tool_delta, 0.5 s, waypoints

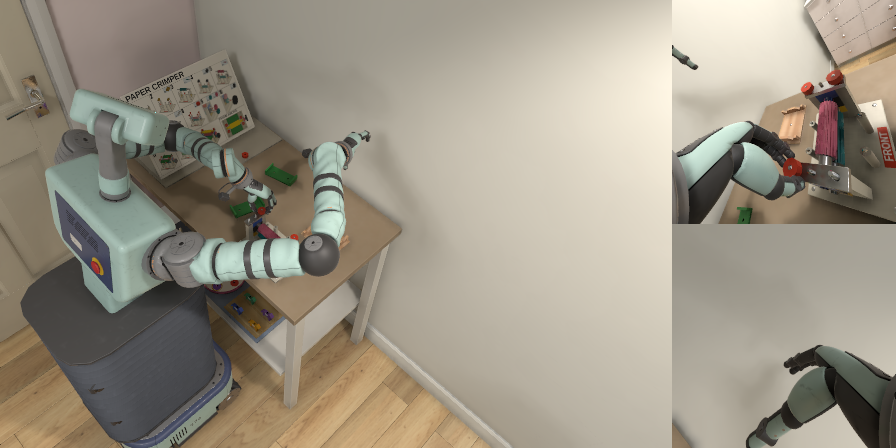R 150 1050 1103, 28 88 39, 50 -48 72, 81, tips 13 -10 103, 18 89 104, 3 90 105. L -107 1240 1033, 1 100 0, -100 1 -5, 22, tips 13 -21 105, 20 -55 106, 5 -55 106. Base. Camera 1363, 7 78 62, 100 -9 0

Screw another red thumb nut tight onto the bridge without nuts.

R500500500500500500500i500500500 L500500500500500502478t503469487i497516494m499516493 B500500500
